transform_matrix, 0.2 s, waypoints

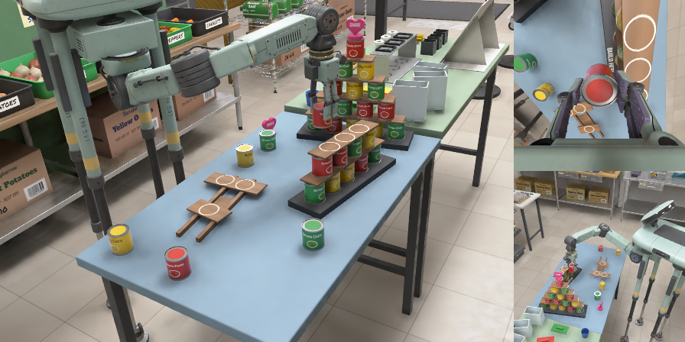R 578 409 210, -1 0 -100, 100 9 -1, 52. Base. Camera 1637 -418 769, -76 43 -48, 53 84 -8
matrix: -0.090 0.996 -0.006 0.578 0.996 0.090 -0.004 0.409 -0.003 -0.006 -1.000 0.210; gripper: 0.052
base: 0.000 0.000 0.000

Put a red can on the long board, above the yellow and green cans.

matrix: -0.177 0.984 0.000 0.608 0.984 0.177 0.002 0.447 0.002 0.001 -1.000 0.231; gripper: 0.043
